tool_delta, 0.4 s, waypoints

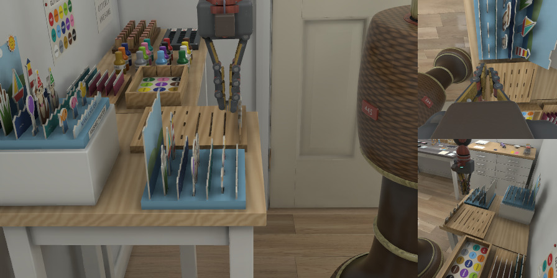R 21 349 891, 0 100 0, -100 0 5, 6. Camera 1261, -2 43 90, 100 4 0

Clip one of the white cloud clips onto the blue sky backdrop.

R621591436500500500494
